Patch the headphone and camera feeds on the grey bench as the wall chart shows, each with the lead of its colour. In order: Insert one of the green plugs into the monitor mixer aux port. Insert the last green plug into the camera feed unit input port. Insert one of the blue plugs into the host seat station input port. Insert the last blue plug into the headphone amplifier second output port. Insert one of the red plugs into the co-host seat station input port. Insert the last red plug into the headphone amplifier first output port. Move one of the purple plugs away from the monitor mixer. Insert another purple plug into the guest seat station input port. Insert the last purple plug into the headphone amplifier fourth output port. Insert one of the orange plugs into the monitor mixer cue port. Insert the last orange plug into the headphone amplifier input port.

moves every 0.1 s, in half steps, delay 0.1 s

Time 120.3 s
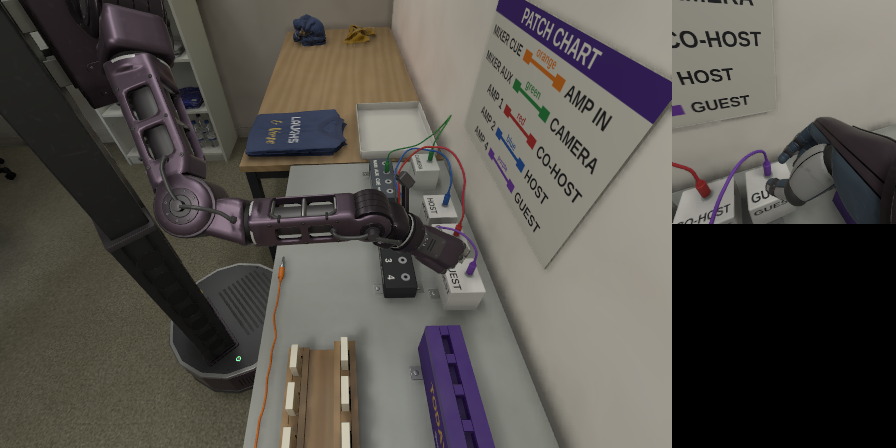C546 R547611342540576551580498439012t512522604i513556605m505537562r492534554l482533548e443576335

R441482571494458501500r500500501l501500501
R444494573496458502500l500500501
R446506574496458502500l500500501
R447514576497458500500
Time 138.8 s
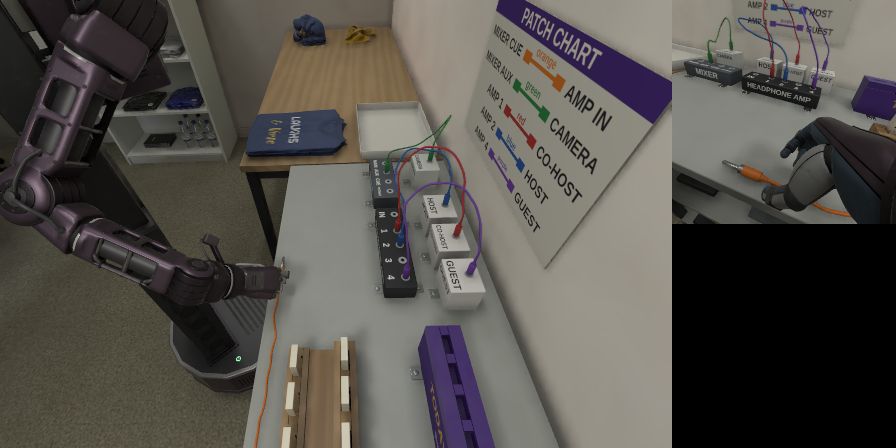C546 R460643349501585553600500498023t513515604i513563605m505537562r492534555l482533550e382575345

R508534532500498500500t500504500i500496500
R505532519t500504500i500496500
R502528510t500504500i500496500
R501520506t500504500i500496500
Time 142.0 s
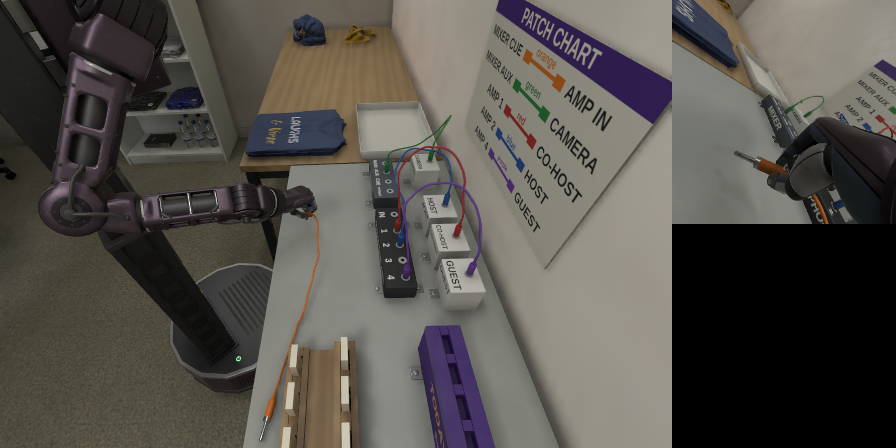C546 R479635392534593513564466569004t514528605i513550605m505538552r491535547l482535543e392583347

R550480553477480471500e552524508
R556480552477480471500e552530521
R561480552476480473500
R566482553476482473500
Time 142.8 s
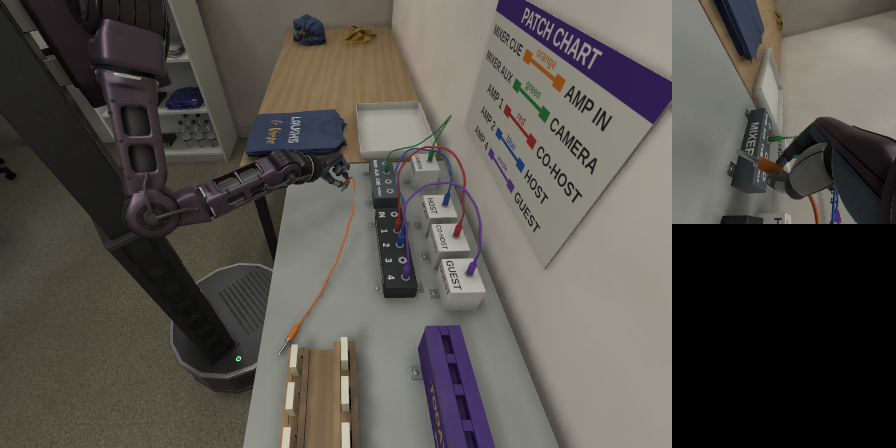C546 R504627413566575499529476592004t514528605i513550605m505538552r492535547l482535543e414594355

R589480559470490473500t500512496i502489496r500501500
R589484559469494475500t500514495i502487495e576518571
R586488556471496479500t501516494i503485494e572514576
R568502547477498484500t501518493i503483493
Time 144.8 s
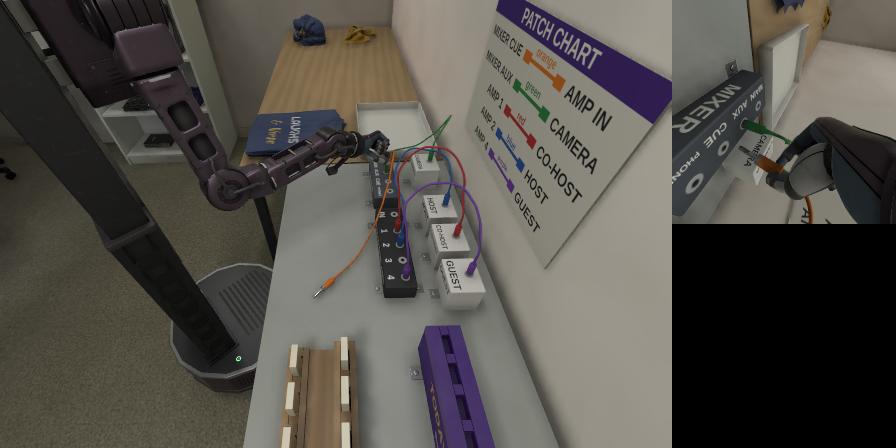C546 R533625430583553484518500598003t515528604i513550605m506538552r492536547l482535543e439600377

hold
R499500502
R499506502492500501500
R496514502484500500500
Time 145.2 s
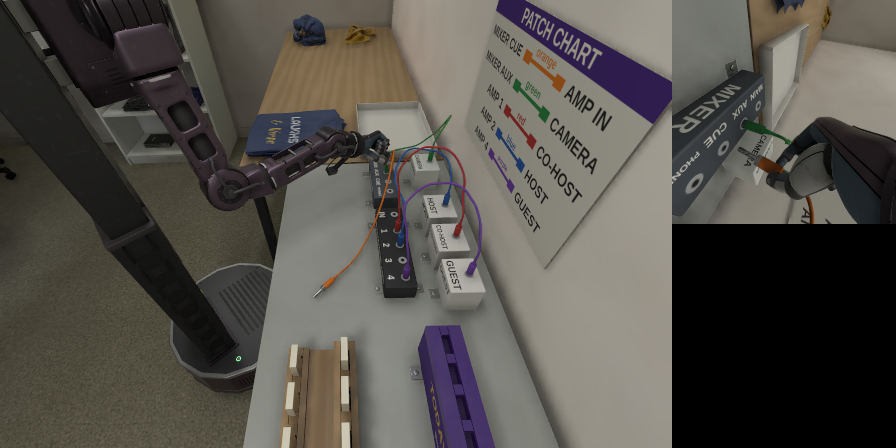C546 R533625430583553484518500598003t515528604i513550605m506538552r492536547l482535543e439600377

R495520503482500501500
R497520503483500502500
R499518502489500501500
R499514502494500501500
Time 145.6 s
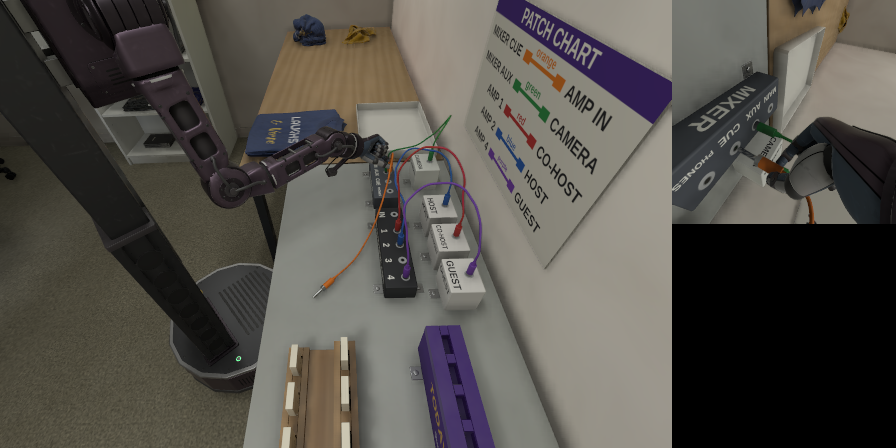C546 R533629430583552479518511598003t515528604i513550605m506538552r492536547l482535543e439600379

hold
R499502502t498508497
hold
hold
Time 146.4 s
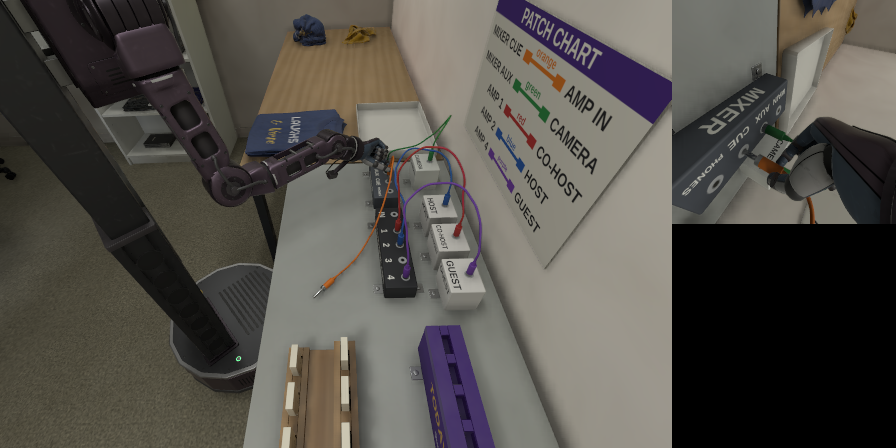C546 R533632430583551478518513597003t514528604i513550605m506538552r492536547l482535543e439600380

R498524499t500511497i502488496
R500518500t500514495i502486494
Rt501517494i503484493
Rt503520493i504482492
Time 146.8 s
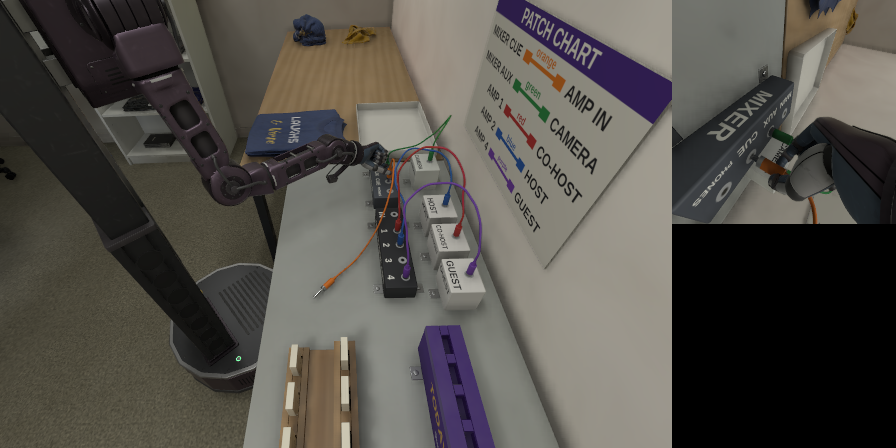C546 R533635431583551478518513597003t512528604i513549605m506538552r492536547l482535543e439600381

Rt504522491i504480491
Rt504524490i504478490
R500504497500500503500t502513496i502489496
R501496498505500507500t500499500i499500500
R501490498512502514500t500497500i500502500
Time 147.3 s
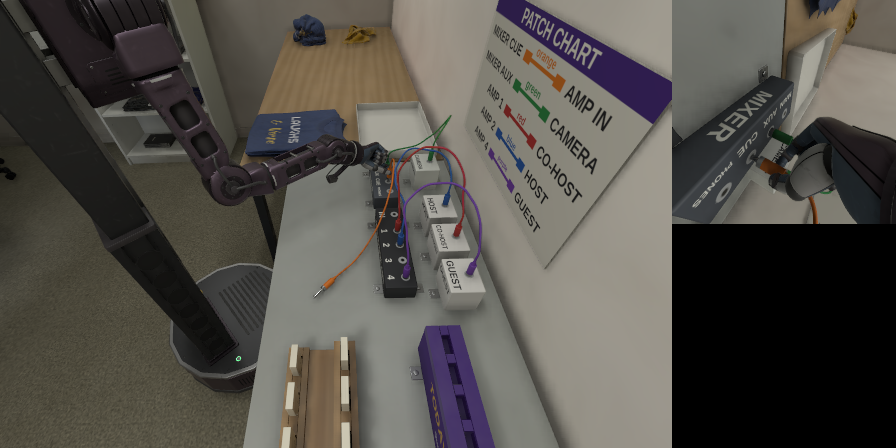C546 R533635431583551478518513598003t512528604i513549605m506538552r492536547l482535543e439600381

R501482498516502518500
R501478498518502519500
R500478500519500518500
R500484500514500514500
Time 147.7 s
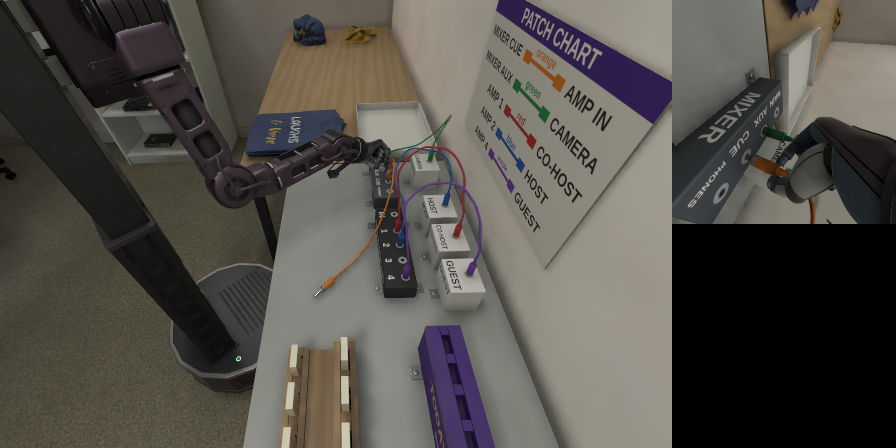C546 R533632430577562483518505598007t512526604i513552605m506538552r492536547l482535543e442599377

Rm500500501r500499501l500499501
Rt500499500i499501500m500497503r500500503l500500502
Ri499502500m500499504r500499503l500499503
Rm500499507r500498504l501498503
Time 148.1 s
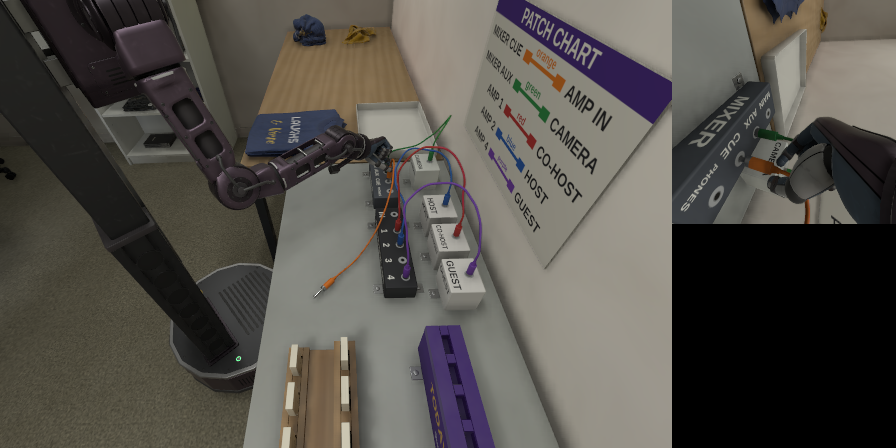C546 R533631430572568487518500598006t512525604i513551605m506537553r492535548l482535544e444598375

Rt500504500i500497500m500501508r500498506l501498505
R499500502501500506500
R499498502503500512500t501504500l500500503
R500496500503500515500t500504500i500496500
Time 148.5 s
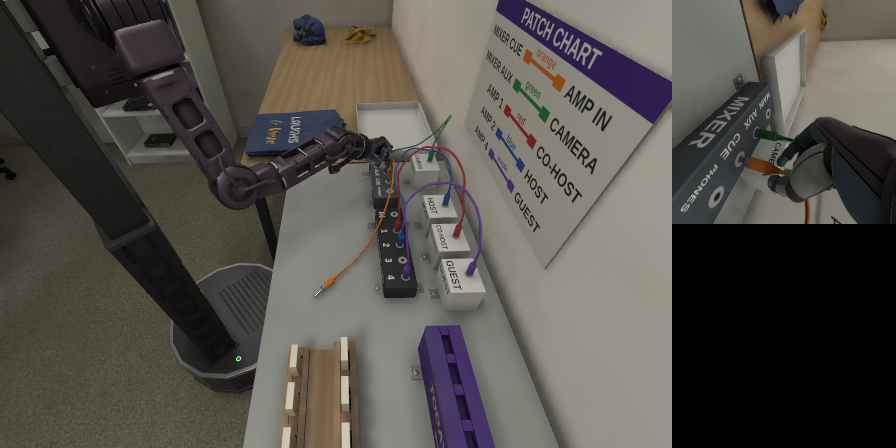C546 R533631430572568487518500598004t512527604i513551605m506537562r492533554l482532549e445597375

R500498500503500515500t500504500
R500498500503500515500i500496500
R500500500503500515500t501500500i500499500
R503508500t501506498i501494498m500500499r500500499l500500499
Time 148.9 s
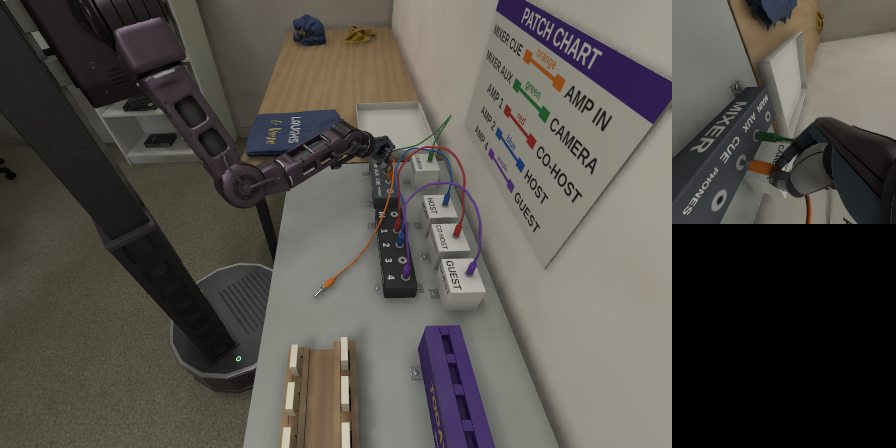C546 R533630430564576488518500598000t512531604i513548606m506537563r492534555l482533550e448596374

R503518500t502512496i502488495m500500497r500500498l501500498e502500510
R503524500t502516494i503485493r500500497
R503532500i503484493m500500497l501500498
R504538498497500503500i503485494m500500497r500500498l501500498
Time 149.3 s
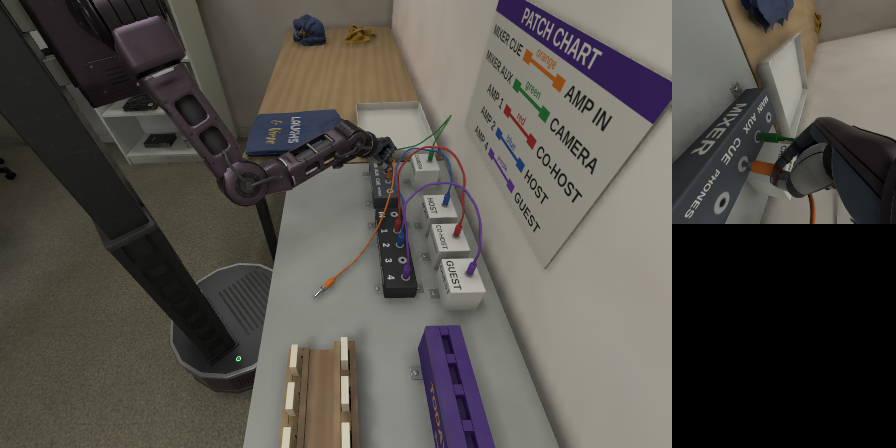C546 R533632430561578490518499598000t511531604i514546605m506537560r492534554l482533548e450595375

R506536499r500500498
R504530498m500500497r500500498l500500498
Rt502513495i497491496r500500498l500500498
Rt501509498i495497499m500500498
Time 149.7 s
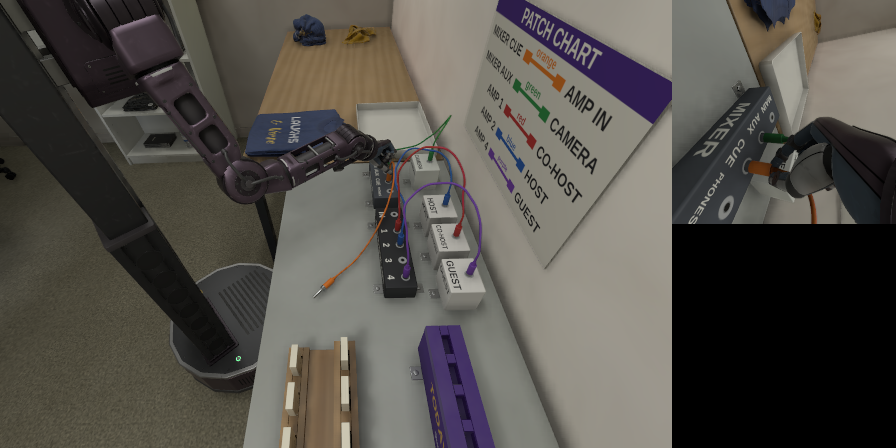C546 R534634431562578490518498598000t512530605i519543604m506537557r492533551l483533546e450595376

hold
Rm500500501r500502500l500501500
R504522495
R501512496
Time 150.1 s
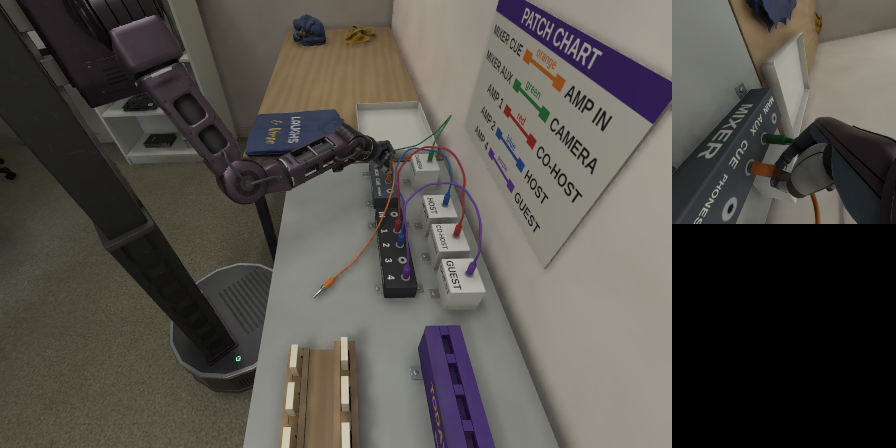C546 R533634431561578490518499598000t510529605i514545604m506537556r492534550l482533545e450595376

R501504496i501495498
R500496497m500500499r499500499
R500492497i501494498l500501499
Rt503507498i501494499
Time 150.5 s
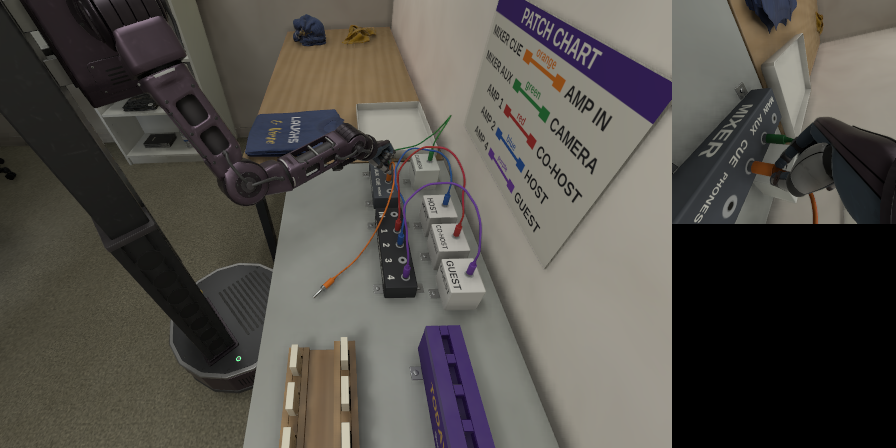C546 R533634430560579489518500598000t511531605i514547605m506537556r492535550l482534545e450596375

Rt502506498
Ri501494498
Rm500500501r500500501l500499501
R494496501
R478484502500502500500t501499500i500500499m500500502r500500502l501499502
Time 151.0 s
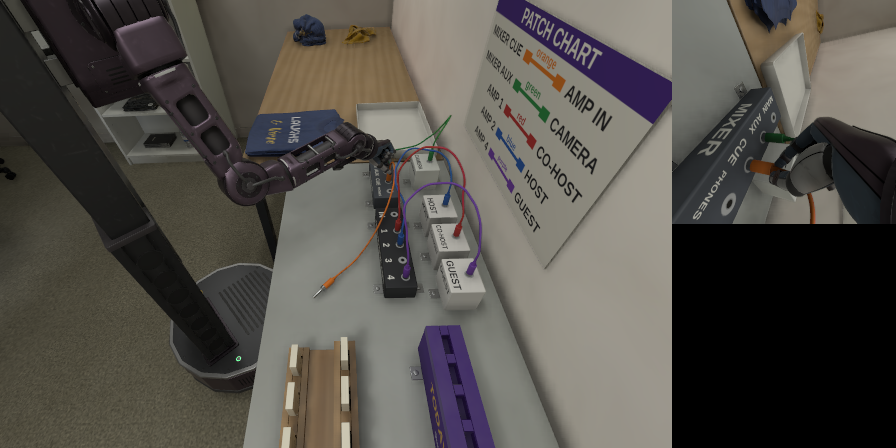C546 R533633430560579489518500598000t512531605i514547606m506537556r491535549l482534544e450596375

R458472502500506500500t500489500i499512500m500500504r500498503l501499503
R444460496498518499500t500481500i499519500m500500505r500499503l500500503
R442454487498530499500t500482500i499518500r500499503l500500503
R449452474497538497500t500489500m499500503
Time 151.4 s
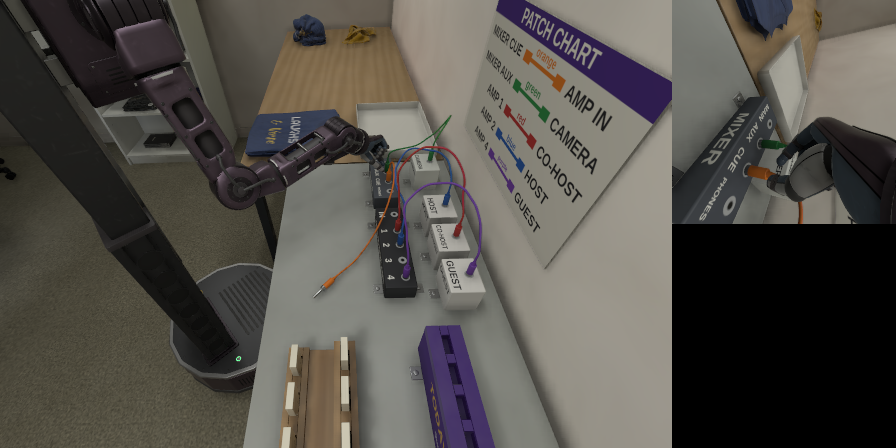C546 R527629430560579486523500597012t513522605i513557605m506537560r491534553l482533548e443598375

R458454466496542499500r500500502e450514514
R463460457496544499500m500500501e468506495
R468466451496542499500e482500481
R470470448497542497500l500500501e483500483
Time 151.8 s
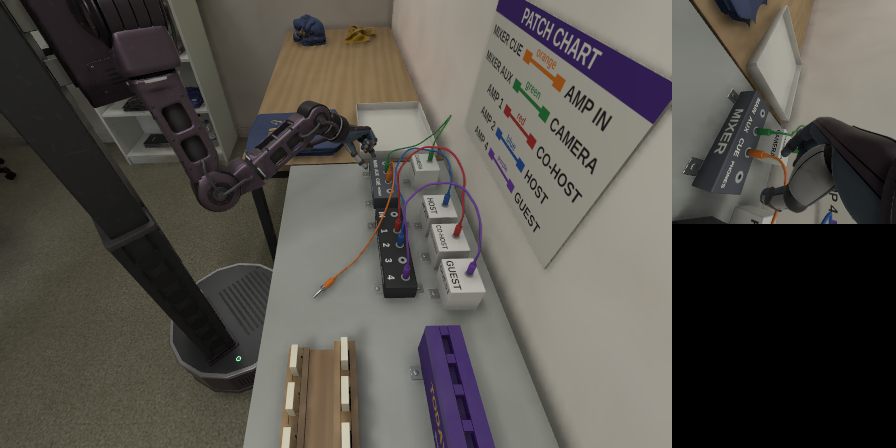C546 R517619422554578468549502587028t513512605i513567605m505537563r491534555l482533549e433601377

R471472446497542497500e477502497
R473478445496542499500e470506512
R475484439496542499500
R478490438496542499500e464506525
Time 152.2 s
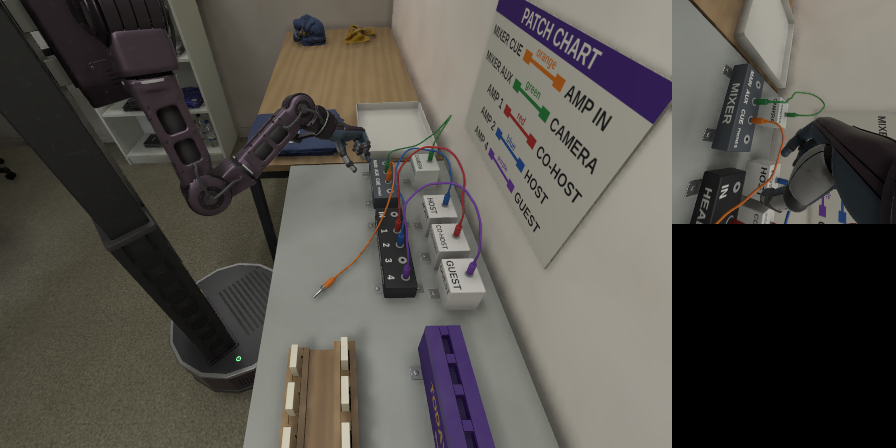C546 R511614411543577453572502570028t513511605i513567605m505537563r491534555l482533550e428601376

R479496437496542499500e463506530
R477500436496542499500e466504527
R479506437496540499500
R482510437496540499500
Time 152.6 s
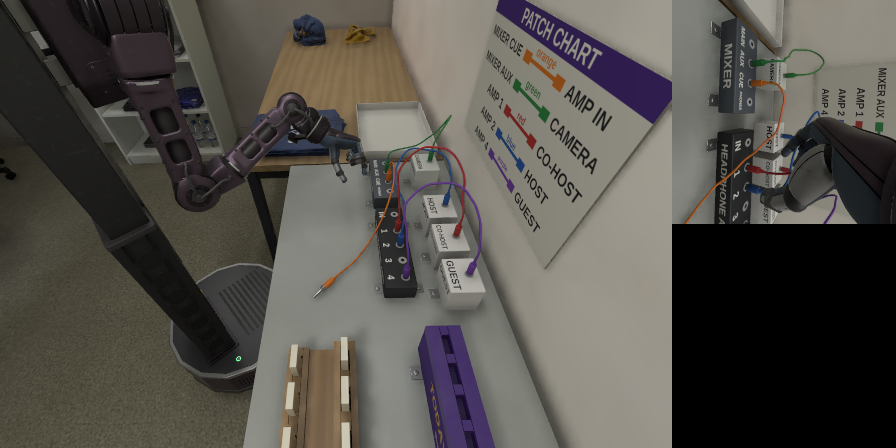C546 R506612397528575441589503546028t513511605i513567605m505537563r491534555l482533550e421602381

R482514437496542499500e480502525
R482518437496542499500e480502528
R482522439497542497500e487502526
R485526439497542497500e493500518
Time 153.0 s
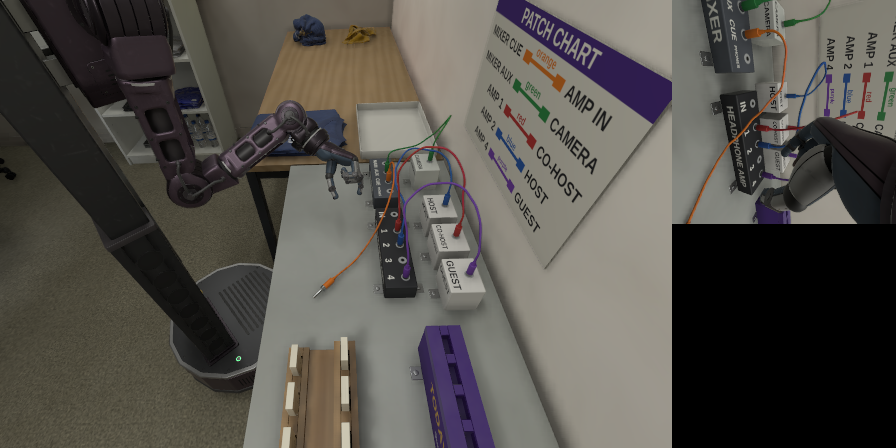C546 R502615383510574433598503519028t513511605i513567605m505537563r491534555l482533550e416602385

R485532439496542499500e499500517
R487536443496540499500
R486540448497540500500
R486544448497542500500
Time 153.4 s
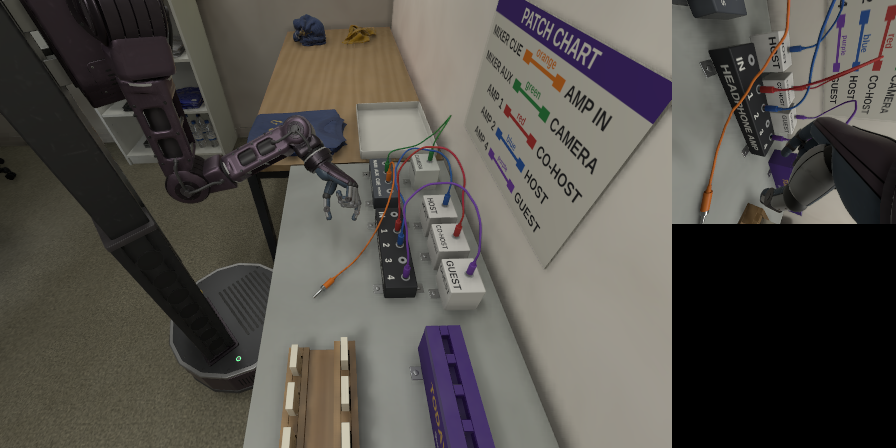C546 R499621371492572432599502490028t513511605i513567605m505537563r491534555l482533550e416603388

R488546452496542499500
R489552456497540497500
R490554461497540497500
R491550470497536497500e529500518
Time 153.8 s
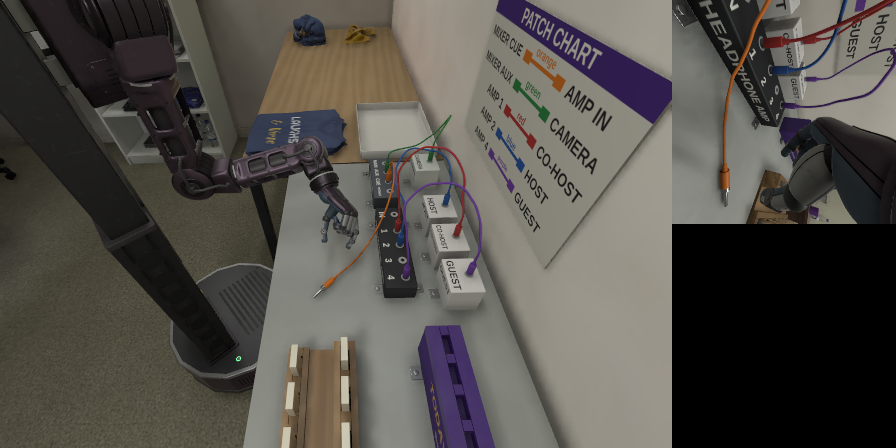C546 R495631361472571436592501461028t513511605i513567605m505537563r491534555l482533550e419603391

R492544478498530499500e528498520
R495526491498516499500
R498510499
R499500502500500500500
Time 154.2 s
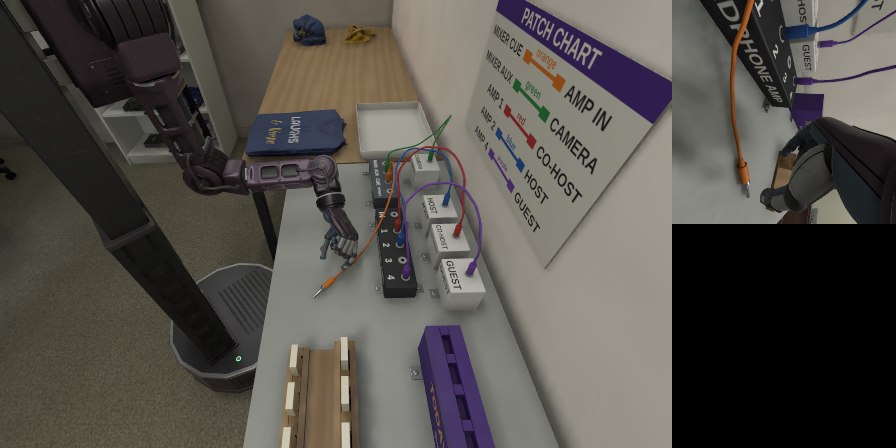C546 R494640356460571441583500444028t513511605i513567605m505537563r491534555l482533550e424602394

hold
hold
R497510495500506500500t500505500i500495501
R494522488500512500500
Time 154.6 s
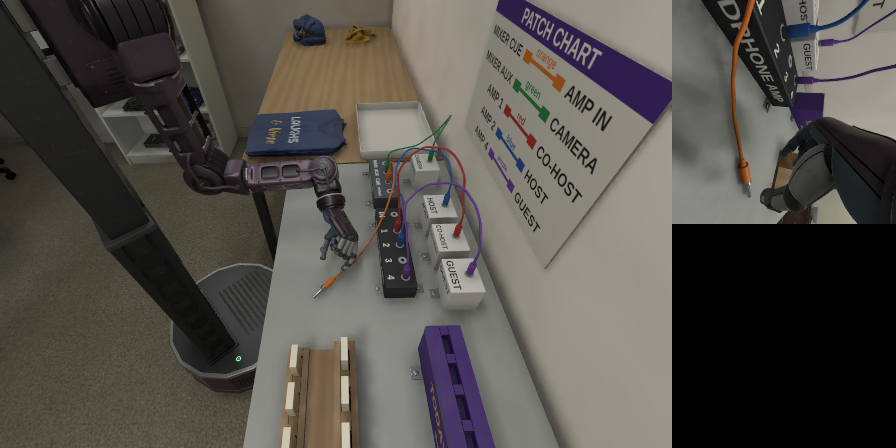C546 R494640356460571442582500443028t513511605i513567605m505537563r491534555l482533550e424602394

R491536482500518500500t500505500i500495500
R491544482500520500500t500505500i500494500
R493542489500516500500t500505500i500494500
R497536495500512500500t500505500i500494500
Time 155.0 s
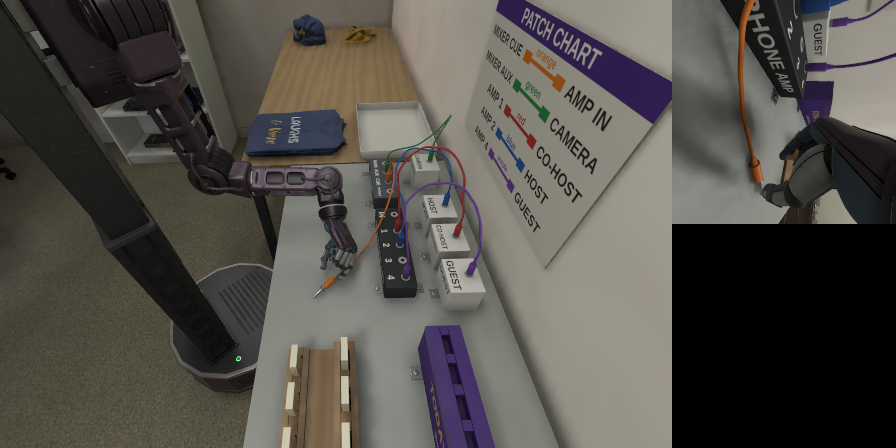C546 R492646353454571446576500435019t513517605i513561606m505537563r491534555l482533550e428602394

R498526499t500505500i500494500
R497518500t500505500i500494500e508500506
R497510500t500505500i501494500
Rt500505500i501493500
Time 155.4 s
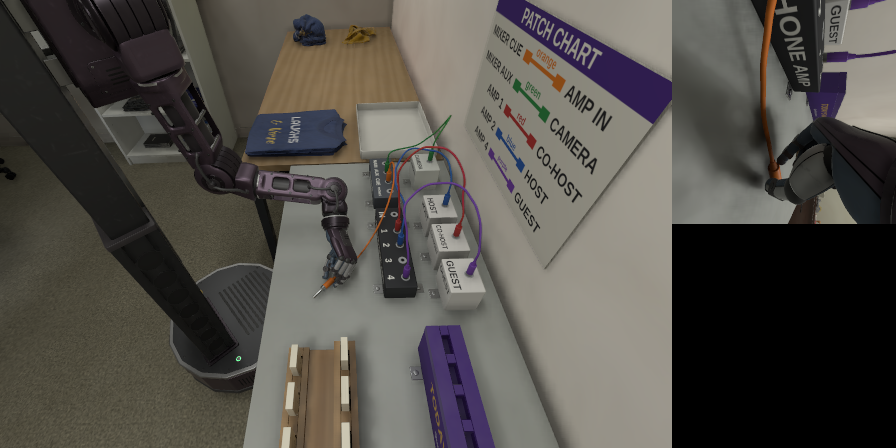C546 R492652352451570449572500431010t513523605i513553606m505537563r491534555l482533550e431602394

Rt500505500i501493500
Rt500502499i500496499
Rt500509497i501490496m500500499r500500499l501500499
R499490504t501515495i502485493m500500497r500500497l501500498
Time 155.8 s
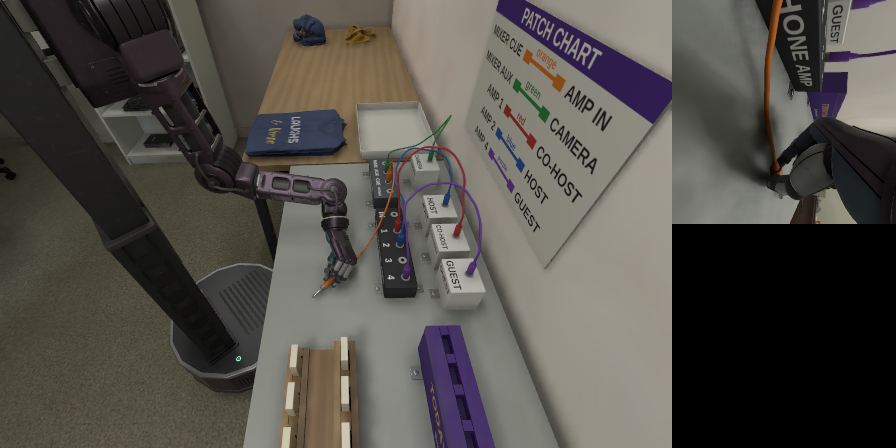C546 R492653352451571449572500431005t513526605i513549607m505537563r491534555l482533550e431602394

R501472508501498498500t501511497i502490496e493500497
R504456514506494492500m500500497l501500498e479502494
R507448523514486483500m500500497r500500498l501500498e463504488
R512450536520482475500r500500498e457504483
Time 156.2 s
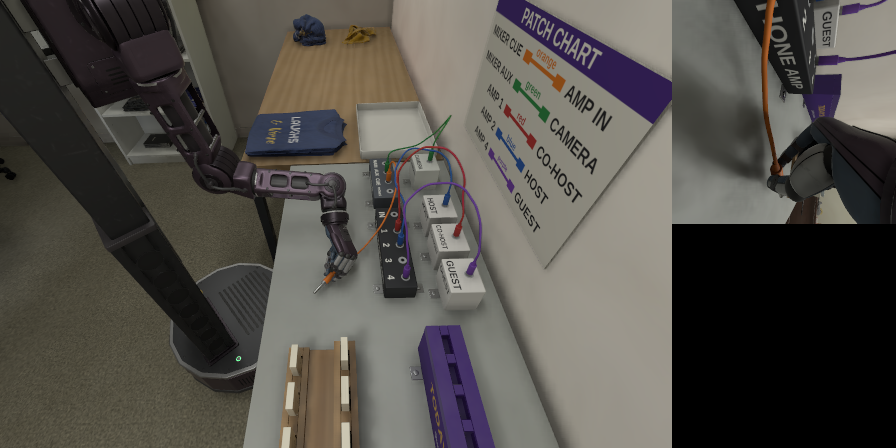C546 R492648353453572449574500432004t512526605i514548605m505537560r491534553l482533548e429602394

R516456544524482473500t501512496i501490496m500500497r500500498l500500498e462502477
R520464549526484474500t502514495i502488495r500500498l500500498e472502475
R521470553528486474500t502516495i502485494m500500498r500500498e478500472
R523472554528488474500t502513496i502487495m500500498r500501498l500500498e484500472
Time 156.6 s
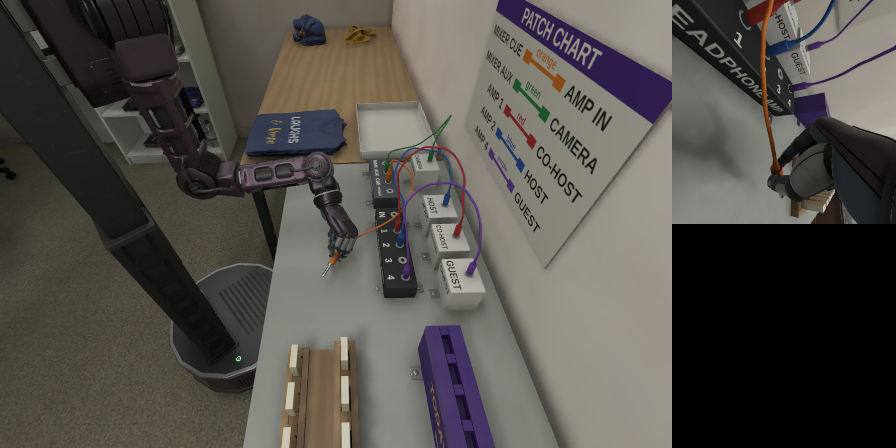C546 R496640362473586457581496441003t513527604i513548605m506537556r492533550l482533546e421603390

R525472556531490474500t501510497i502489496m500500498r500501498e491498473
R526472557533494475500i502490497m500500498l500501498e495500481
R525474558533498475500m500501498r500501499e498500493
R525474558533500475500t501509497e499500502
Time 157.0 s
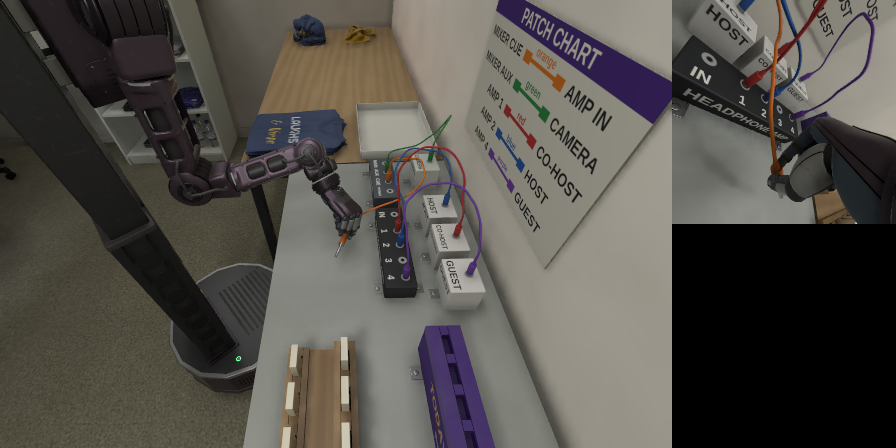C546 R502635373492597476584493446003t513527604i513549606m506537554r492534548l482533544e419603385

R523474557534504476500r500501499l500501500e500500503
R523472557534508476500i501489496e503500503
R522470556533510475500e503500505
R517466552532512477500e502500501
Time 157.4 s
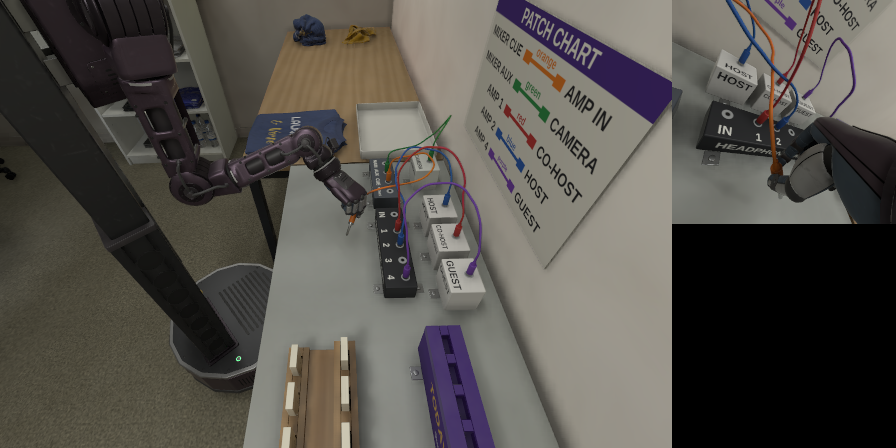C546 R507629385509600499581492442004t513527604i514549606m506538553r492535547l482535543e419603386

R511462547532516477500e499500502
R511462537530518478500e501500498
R516466525526518480500e503500503
R528476513523520480500e510500500
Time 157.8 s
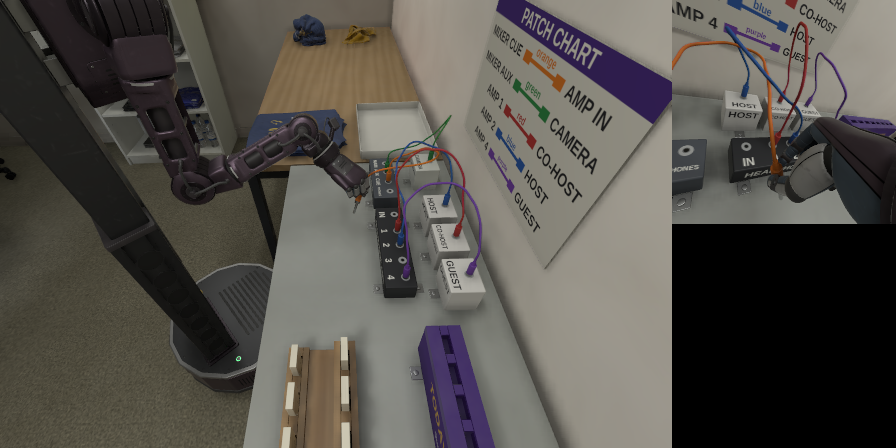C546 R511622395525595519573494432004t513527604i513548606m506538553r492535547l482535543e419603386

R540490504523522478500e518500494
R548500500524524476500e519502505
R550506499523524478500e519502518
R548508500522526476500e521500512
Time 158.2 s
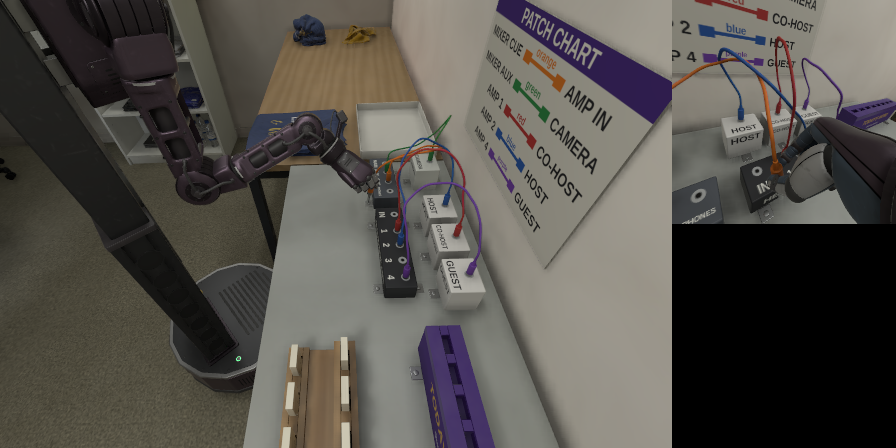C546 R519619397543586529562496421004t513527604i513548606m506538553r492535547l482535543e422603386

R547512499519528477500r500501500e524498499
R536520500516526480500e522498489
R523530500511518486500e515498484
R510528500505510491500e508498486
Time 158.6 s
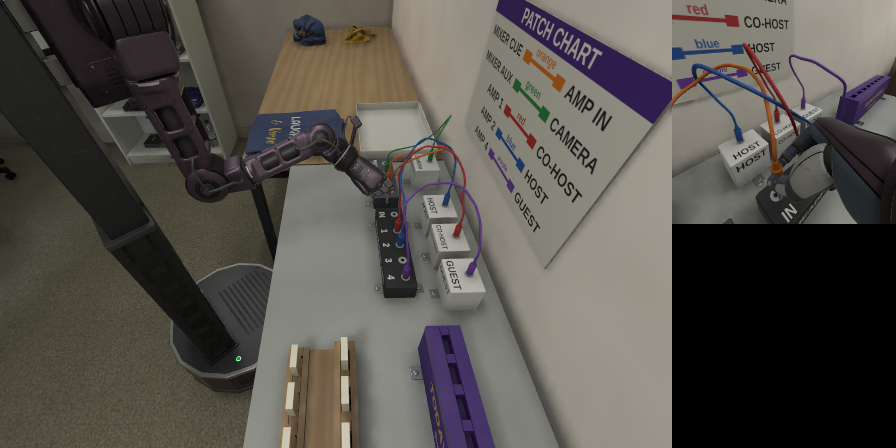C546 R529621397560574531546499411004t513527604i513548606m506538553r492536547l482535543e427603387

R502516501
R499504502
hold
hold
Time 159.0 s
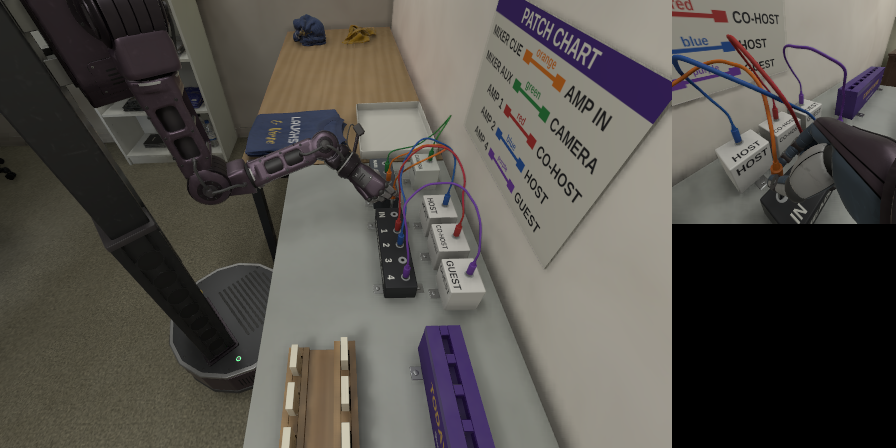C546 R531625397564571529542500409004t513527604i513548606m506538553r492536547l482535543e427602386

R503502497e508500491
R508506493497500500500e515498481
R509512492496500502500e516496480
R508514493496500502500e515496481
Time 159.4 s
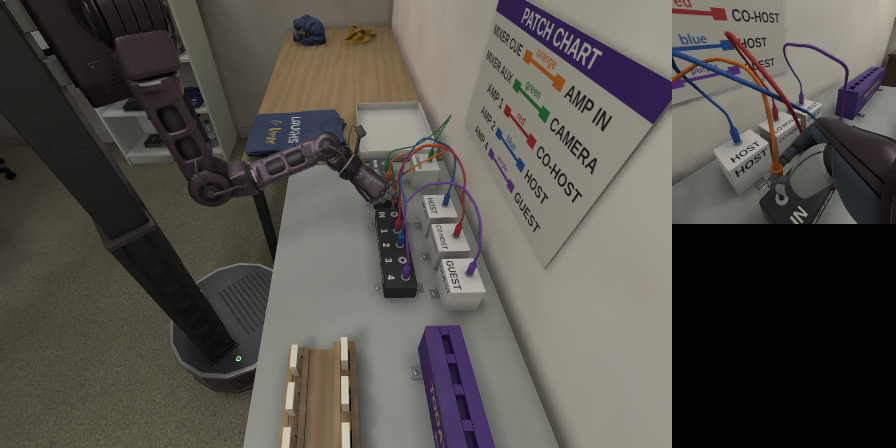C546 R532626396564571529542499409004t513527604i513548606m506538553r492536547l482535543e429602384

R504516498497500500500e511498483
R500516500497500500500e507498485
R499516502e507498485
R499512502e507496485
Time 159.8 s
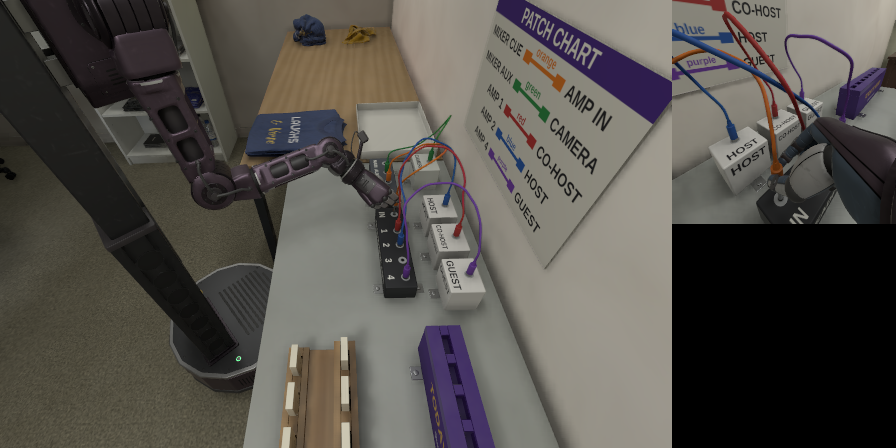C546 R533630395564572527542497409004t513527604i513548606m506538553r492536547l482535543e431602381

Re503498490
hold
R499500502
hold
hold
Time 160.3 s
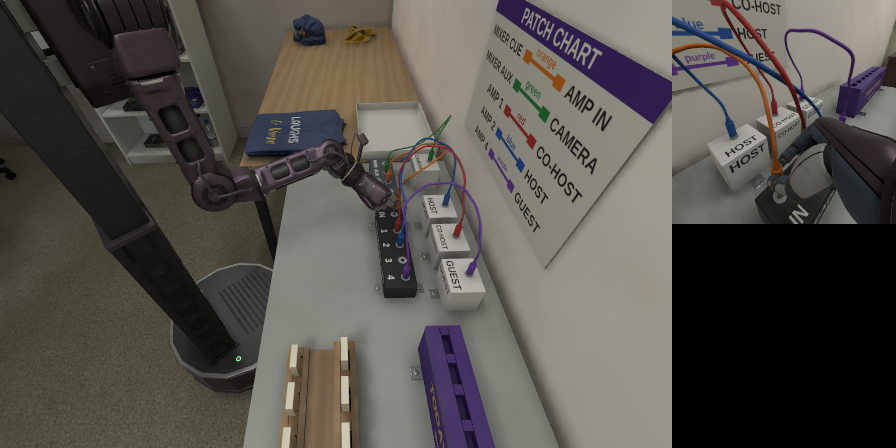C546 R533631395564572527542497409004t513527604i513548606m506538553r492536547l482535543e432601379

R499508502t502511497i502488496e502498494
R499518502t502512497e506498489
R499522502e507496488
R499524502t501512497e506498489
